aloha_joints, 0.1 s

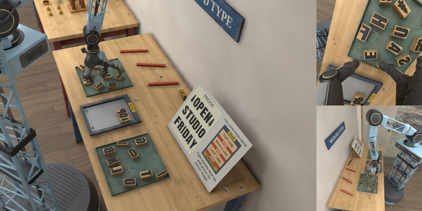R joints 21 64 9 127 32 -15 -34, 479 -90 948, 3 -1 -100, 97 -25 3, 55, tips 0 -40 176, 30 125 156, 0 38 178, -30 125 157. Torso joints 862. Base. Camera -603 -1003 2139, 64 31 -71, 49 -87 5
[0.366, 1.121, 0.152, 2.224, 0.554, -0.267, -0.588, 0.36, 0.000, -0.040, 0.176, 0.030, 0.125, 0.156, 0.000, 0.038, 0.178, -0.030, 0.125, 0.157, 0.862, 0.000, 0.000, 0.000]

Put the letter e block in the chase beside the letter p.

[0.346, 1.142, 0.139, 2.208, 0.469, -0.263, -0.581, 0.36, 0.000, -0.041, 0.176, 0.030, 0.125, 0.156, 0.000, 0.039, 0.178, -0.030, 0.125, 0.157, 0.862, 0.000, 0.000, 0.000]
